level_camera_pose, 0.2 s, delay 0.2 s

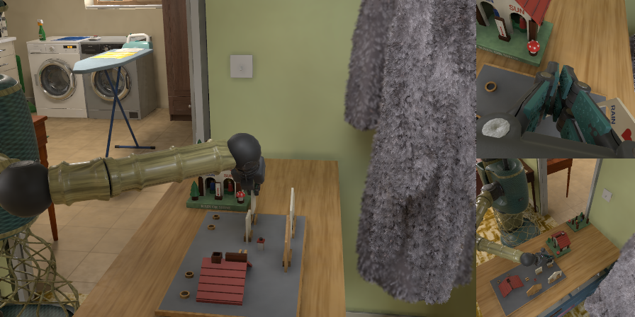R 31 546 1340, 12 67 73, 99 0 -16, 5. Camera 1469, -1 33 94, 100 2 0
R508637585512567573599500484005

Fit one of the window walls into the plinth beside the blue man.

R508622586518567572597500476000
